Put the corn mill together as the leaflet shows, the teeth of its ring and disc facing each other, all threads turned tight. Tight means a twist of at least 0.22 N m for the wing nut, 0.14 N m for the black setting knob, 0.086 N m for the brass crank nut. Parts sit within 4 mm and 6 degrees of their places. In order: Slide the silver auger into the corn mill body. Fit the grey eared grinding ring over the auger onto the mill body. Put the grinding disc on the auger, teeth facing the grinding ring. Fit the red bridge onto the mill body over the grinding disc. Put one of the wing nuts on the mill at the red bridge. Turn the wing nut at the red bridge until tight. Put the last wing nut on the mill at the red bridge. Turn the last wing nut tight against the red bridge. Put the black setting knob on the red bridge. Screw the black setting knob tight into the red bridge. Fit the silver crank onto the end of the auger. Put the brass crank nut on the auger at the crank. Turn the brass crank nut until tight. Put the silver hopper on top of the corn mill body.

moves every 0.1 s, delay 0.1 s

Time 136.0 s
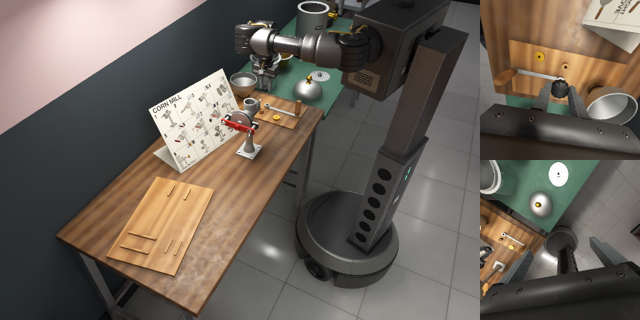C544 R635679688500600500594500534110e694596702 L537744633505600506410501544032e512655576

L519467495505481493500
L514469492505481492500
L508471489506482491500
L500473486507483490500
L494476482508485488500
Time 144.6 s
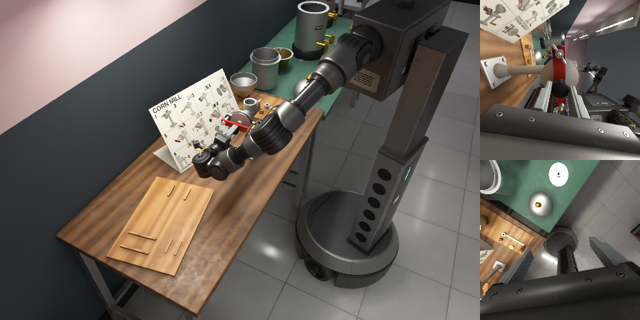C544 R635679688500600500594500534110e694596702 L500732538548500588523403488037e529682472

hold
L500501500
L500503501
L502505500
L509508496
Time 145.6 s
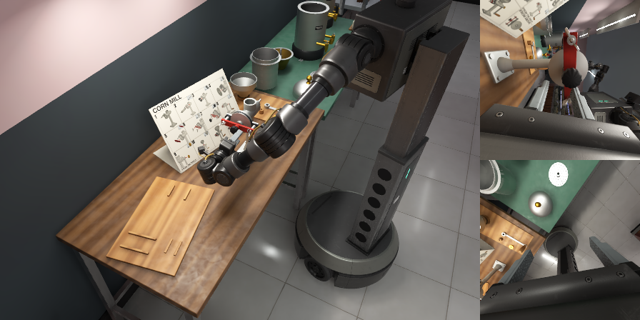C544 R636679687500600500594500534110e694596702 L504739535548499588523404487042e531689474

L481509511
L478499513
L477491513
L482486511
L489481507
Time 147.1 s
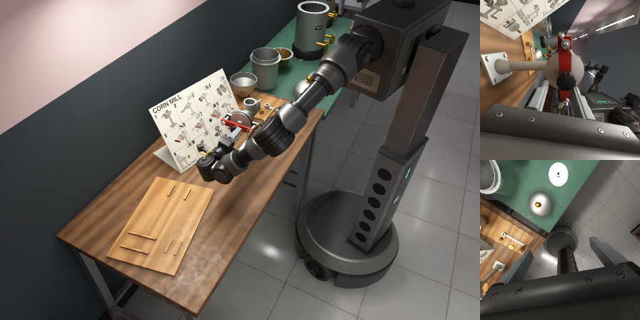C544 R636679687500600500594500534110e694596702 L504737536548499588523404487043e531687473

L486519508
L481509511
L477499513
R501500501 L477492513
L482487511
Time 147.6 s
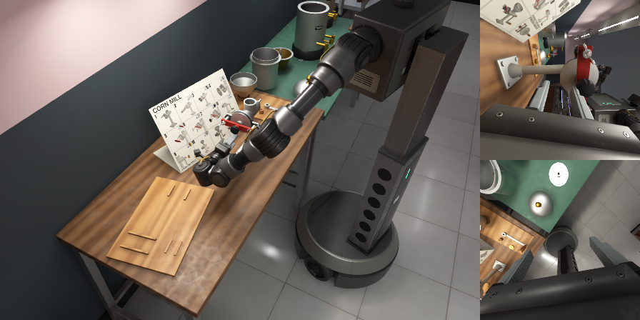C544 R635679687500600500594500534110e694596702 L497743540548500588523404487041e527693482

R502500500 L490481506
L499477501
L507478497
L513483493
L520492490
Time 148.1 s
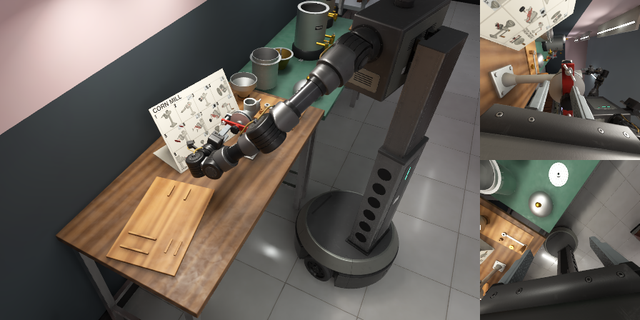C544 R635679688500600500594500534110e694596702 L494734542547500588523403488042e526686477

L521498489
L516499492
L507498496496500493500
L501498499487500476500
L500499500479500460500
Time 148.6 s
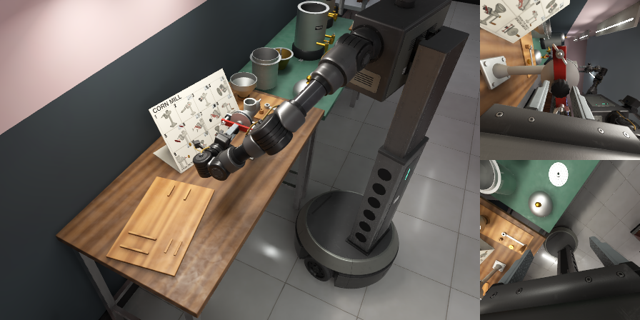C544 R635679687500600500594500534110e694596702 L500732538547500588517402491042e529681472

L500499500475500453500
L501500500474500452500
L501500500474501452500
L501500500473501451500
L500500500473500451500
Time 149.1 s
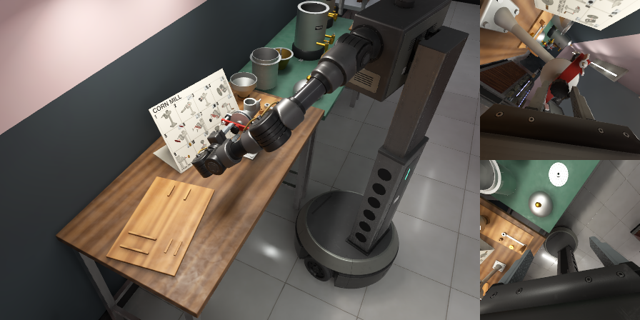C544 R635679687500600500594500534110e694596702 L500732538548499588442425531042e527678472

L500500500473500451500
L500500500474500452500
L500499500474500452500
L500499500474500452500
L500500500474501452500
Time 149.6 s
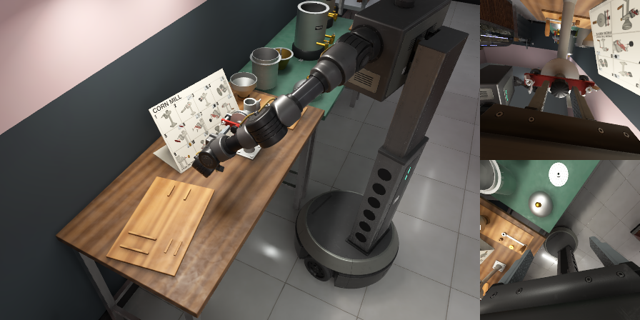C544 R635679688500600500594500534110e694596702 L500732538547500588412511547042e524676474

L501500500474501452500
L501500500474500451500
L501500500474500452500
L500500500478500459500
L500499500487500476500
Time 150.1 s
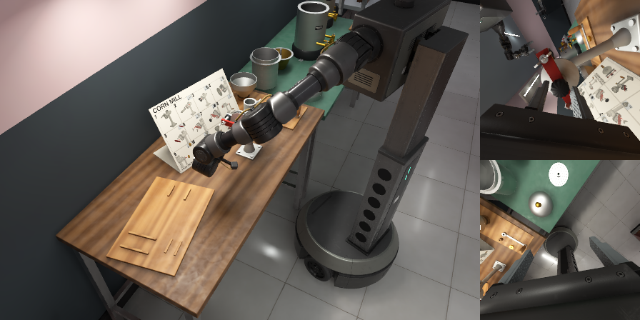C544 R635679688500600500594500534110e694596702 L500732538547500588456586524042e521676479

L500500500495500491500
hold
hold
R500500500500522500460 L501500500502500503484
R500500500500545500460 L501500501505500508500
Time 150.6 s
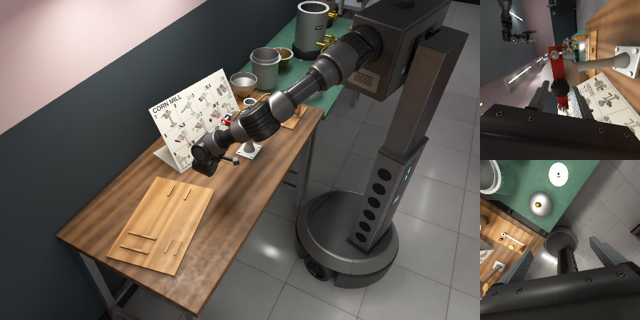C544 R635679688500600500594500533110e694596702 L500732538547500588468593517042e520676479

R500500500500558500460e500500500 L500500501513500524500
R500500500500559500460 L500499501522500541500
R500500500500560500460 L500499500527500551500
R500500500500560500462e500499500 L500499500528500553492
R500500501500559500500 L500499500528500553500
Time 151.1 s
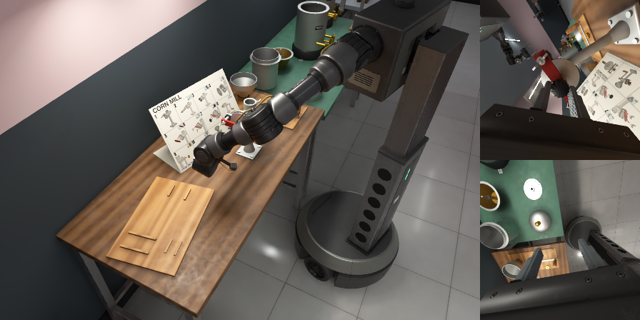C544 R635679687500600500586500449063e694596702 L500732538547500588431562538033e522676476

R499501501500556500500 L500499500528500553500
R492504501500541500500 L500499501529500554500
R481507501500523500500e481498500 L500499501528500553500
R469511502500514500500 L500499501528500553500
R461514502500514500500 L500499501528500552500
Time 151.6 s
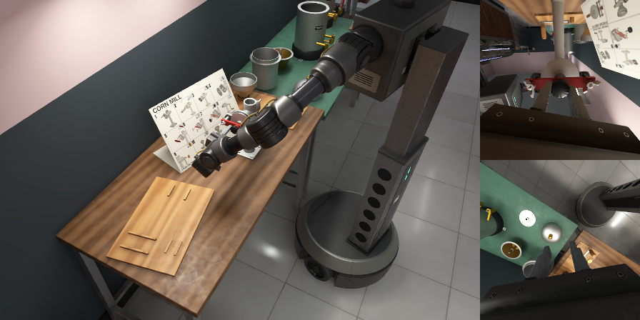C544 R630680688501600500524500403036e686596703 L500732538548500588421455543033e526677472

R456516500500517501500 L500499500529500553500
R454517499500518501500 L500499500529500553500
R455518496500519501500 L500499500529500553500
R457518494500519500500 L500499501528500552500
R459518491500519501500 L500499501528500552500
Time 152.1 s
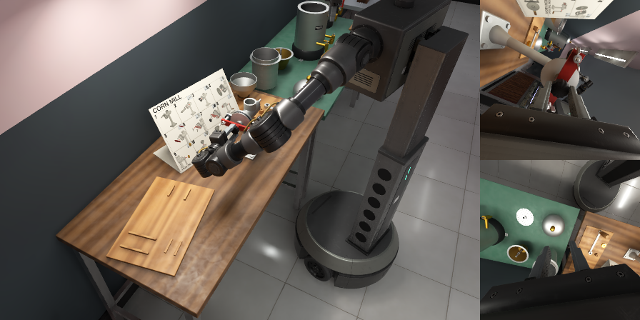C544 R611688687501600500497500400036e668599702 L500732538548500588484402508033e528680471

R461518490500519501500 L500499501528500552500
R465518487500519501500 L500499500528500553500
R466518485500519500500e463512489 L500499500529500554500
R469518482500519500500e465512488 L501500500529500553500
R472518479501519500500 L501501500529500553500
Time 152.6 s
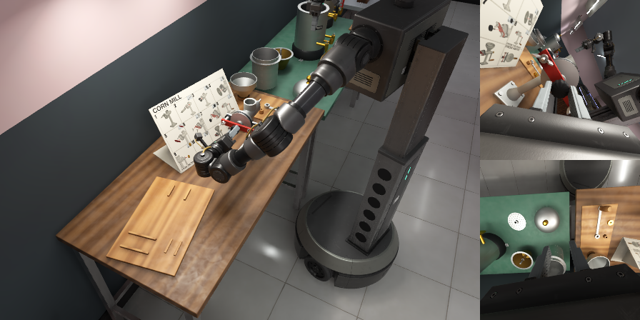C544 R590698681500600499462500408036e644607697 L500731538548500588571440462033e530688474

R475517475501519501500 L501501501530500555500
R478517475500519501500 L501500501529500554500
R482516476500517501500 L501501501529500554500e504514508
R486513479500514500500 L500500501528500552500e501504503
R490509483500510500500 L500500501522500540500e500499500
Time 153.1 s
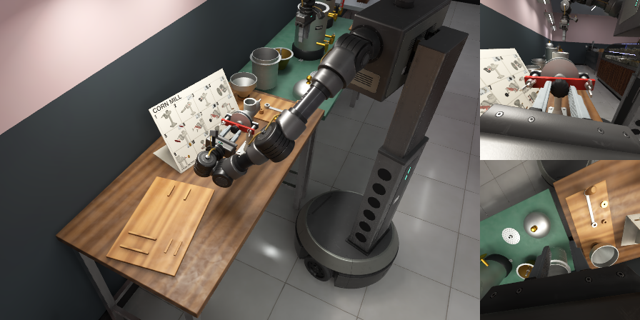C544 R578706669500600500435500424036e630615692 L500732538548500588581537456033e533696478

R494506488500507500500 L501499501515500526500
R497503494500504501500 L501499501508500514500e500500499
hold
hold
hold
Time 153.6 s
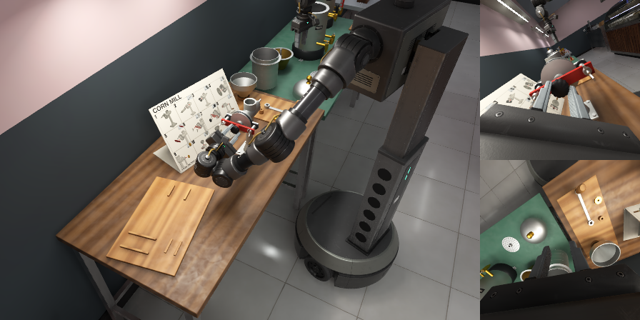C544 R576708665500600500429500430036e628616690 L500732538548500588565568465032e533696478

hold
hold
hold
R501500502
hold
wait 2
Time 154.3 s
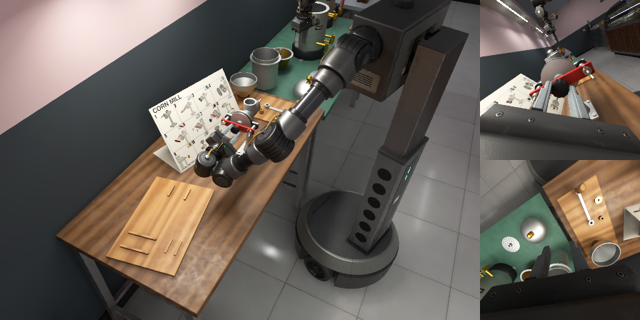C544 R576708665499600500429500430036e628616691 L500732538548500588565568465032e533696478

L500500501500500500510
hold
hold
hold
hold
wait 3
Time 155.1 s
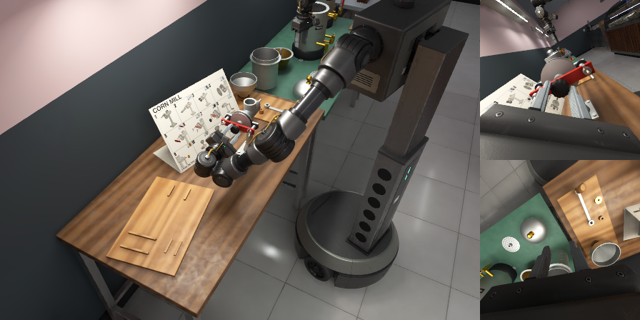C544 R576708665499600500429500430036e628616691 L500732539548500588565568465042e533696478

hold
hold
L497499492
L493499485e502498497
L487497476500498500500e501494493
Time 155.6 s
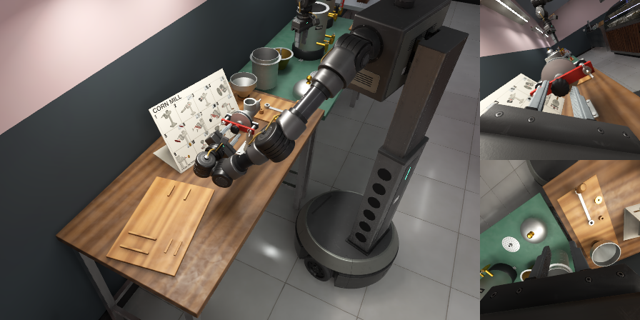C544 R576708665499600500429500430036e628616691 L499731536548500588565568465042e533696478

L484494471500496500500e501490490
L484487474500491501500e505485481
L486480481500487501500
L490478489500487500500
L493479493500488500500
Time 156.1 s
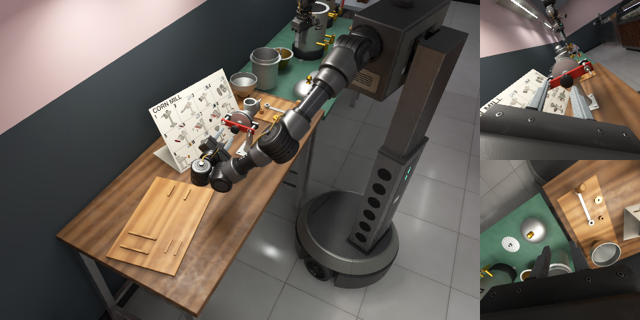C544 R576708665499600500429500430036e628616691 L492725525534500594569568475042e536689469

L495485496500491500500
L496490497500494500500
L498495499
hold
hold
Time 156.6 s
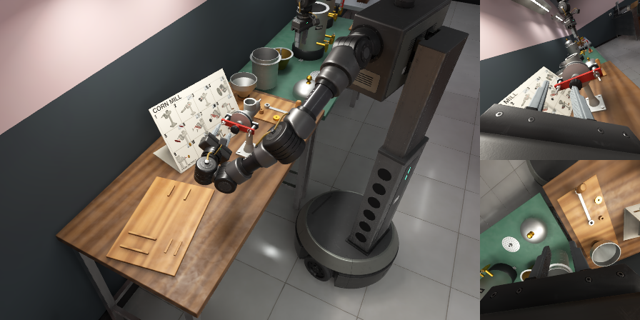C544 R576708665499600500429500430036e628616691 L490720524525500597571568481042e538684464

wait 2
B500500501
B500500510
B500500527
R500500499 L501500498 B500500546
R499499497 L500501496500499500500 B500500558
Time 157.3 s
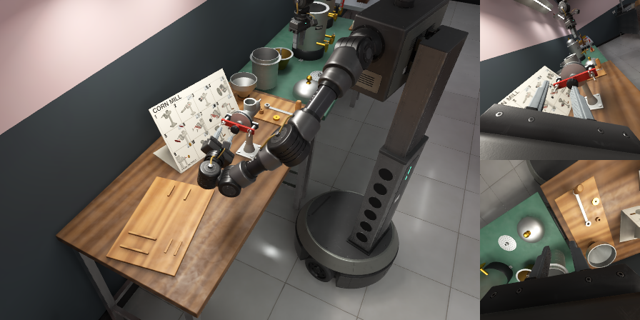C544 R572709662499600500432499426036e624616690 L492720517521500598572568485042e541684461

L500501496 B500500563
B500500561
B500500551
B500500535
B500500516
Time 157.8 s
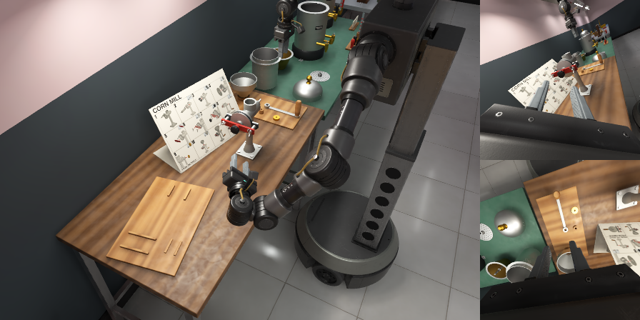C544 R552708641500600500450500413036e595616679 L507720481498500600573568501042e569684437

R501501503 L499499504
hold
hold
hold
L501500499
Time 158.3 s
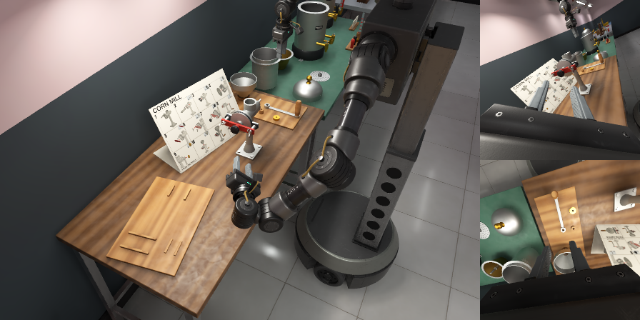C544 R552709641499600500450500413036e595616679 L507720482498500600573568502042e569684437

hold
hold
hold
R500510500
R500522500
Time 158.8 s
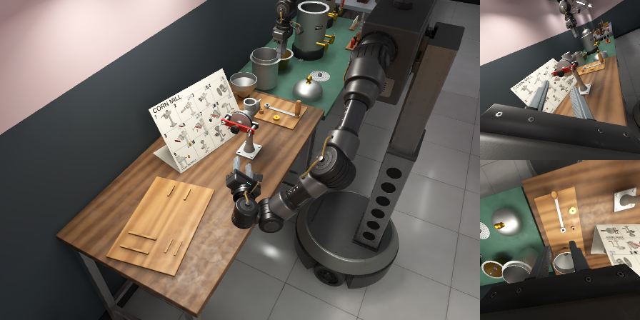C544 R552709641499600500450500413036e595617679 L507720482498500600573568502042e569684437

R500537499
R499546499
R500554500
R500557500
R500558500e491540495
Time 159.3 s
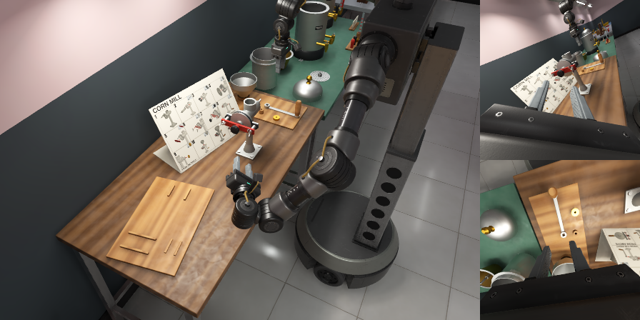C544 R552733641500600500450500413036e590634679 L507720482498500600573568502042e569684437

R500558499500500500500
R500558500
R500557500
R500553500
R500545500
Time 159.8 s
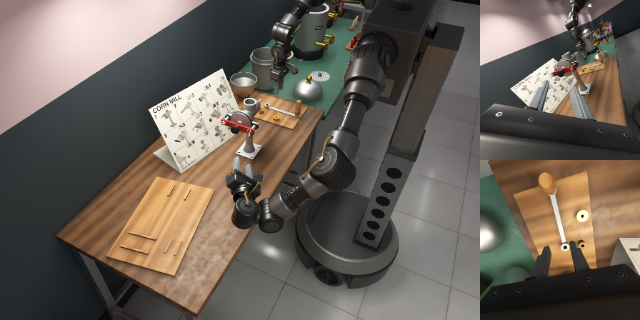C544 R551761640500600500450500413036e587655675 L507720481497500600573568502042e569684437

R501533500
R501522500
R500511500
hold
hold
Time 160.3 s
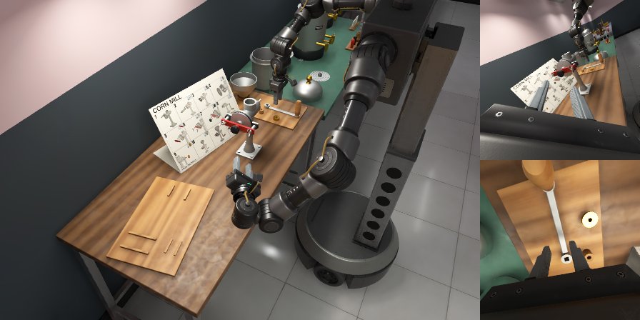C544 R551771640500600500450500413036e587663673 L507720481498500600573568502042e569684437

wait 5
R499508498500499500500
R499516497
R499524497e502524492
R499525499e504529493
R500522500e504525494
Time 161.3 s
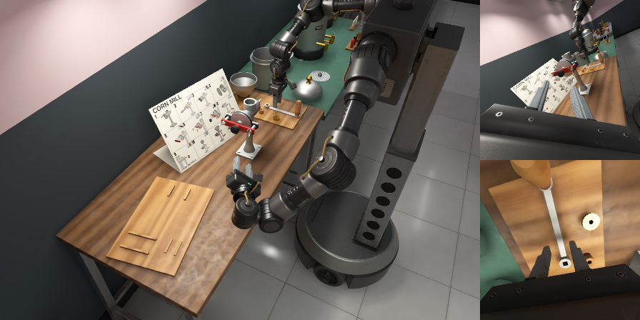C544 R551778639500600500451500413036e587671670 L507720481498500600573568502042e569684437

R500516500500499500500
R500508500
hold
R500500500
hold
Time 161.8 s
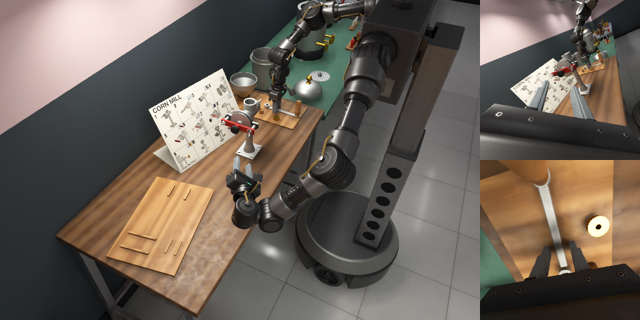C544 R551783639500600500452500412036e588675668 L507720481498500600573568502042e569684437

hold
R500500501500500500471
hold
hold
hold
hold
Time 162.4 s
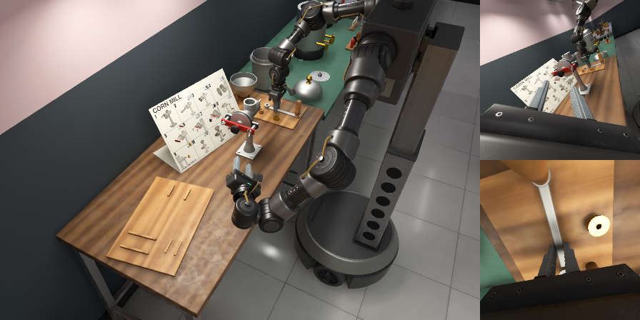C544 R551783639500600500452500412015e588675668 L507720481498500600573568502042e569684437

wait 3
R500489500
R500477500500500501500
R499462498499498503500
R499456497498496505500
R497457494497493509500
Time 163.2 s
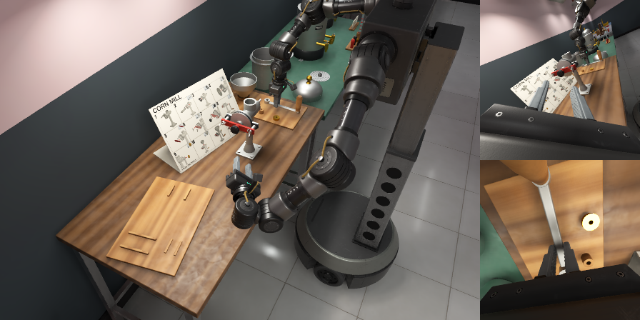C544 R550771639496600499454497411015e589666674 L507720481498500600573568502042e569684437

R496465493496490513500
R496473492495488515500
R495478492494488515500
R495481492494488515500e516493523
R495482492495488515500e516495521
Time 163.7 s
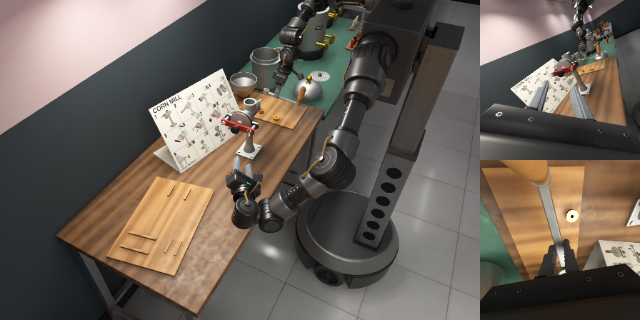C544 R548758635472595489474481405015e595659687 L507720482498500600573568502042e569684437

R496483491495488516500e518499521
R496483491495489516500
R497484491495488515500
R497484492495488515500
R496484491495488515500
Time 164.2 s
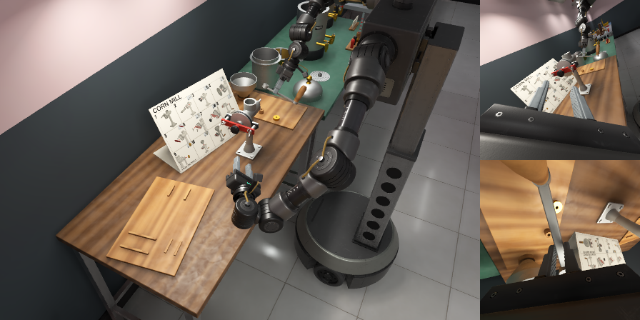C544 R546750630451583474501471404015e605660697 L507720482498500600573568502042e569684437

R495485490495488516500
R495487488495488516500
R496489488495488516500
R496490487495488515500
R495491487495488515500
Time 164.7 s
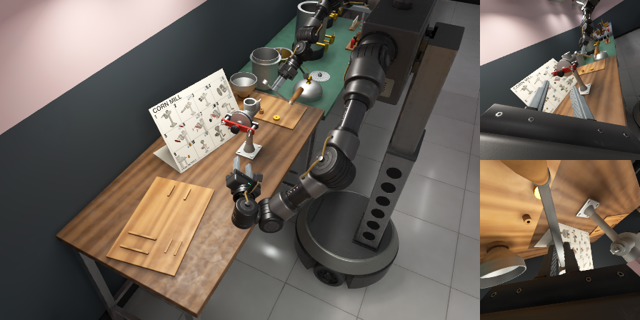C544 R543744625438565457529467410015e615668704 L507720482498500600573568502042e569684437

R494492486495488516500
R494494485495489516500
R494496483495488516500
R494498483495488515500
R493500482495488515500e497519489
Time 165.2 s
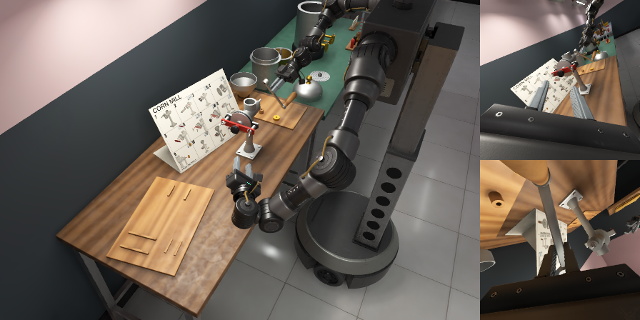C544 R540741617434543439555472421015e619679703 L507720482498500600573568502042e569684437

R493501481495488515500
R493503480496488516500
R494504480496489516500
R493504480496489516500
R493503481495489515500
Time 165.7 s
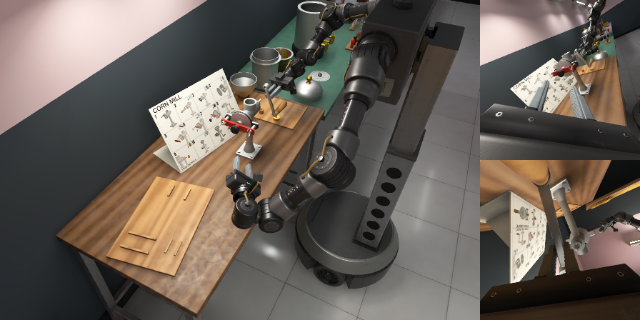C544 R536743607439520423575484436015e616690694 L507720482498500600573568502042e569684437

R493503480495488515500
R493503479496489514500
R490503475497491512500
R488502472498493510500
R489501475
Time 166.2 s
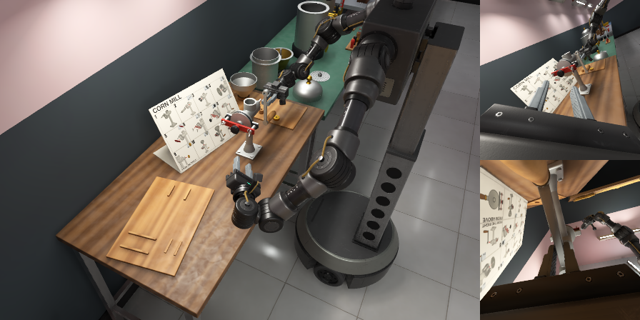C544 R532745596451502413587499451015e610701679 L507720482498500600573568502042e569684437

R491500481
R495500490
hold
hold
hold
